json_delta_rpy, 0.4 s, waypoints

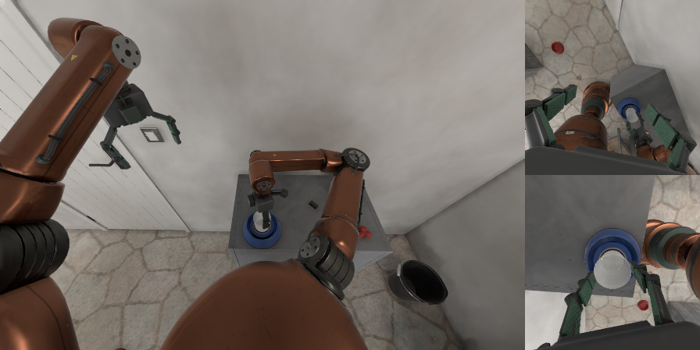R 328 -299 135, 0 0 -100, -91 42 0, 76. L 576 -92 469, 0 0 -100, 0 -100 0, 138. Camera 72 -54 825, 47 -45 -76, -69 -72 0

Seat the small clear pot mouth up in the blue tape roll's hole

{"right": {"position": {"x": -0.4, "y": 0.1, "z": -22.4}, "grip": 0.51}, "left": {"position": {"x": 0.0, "y": -0.2, "z": 0.0}}}
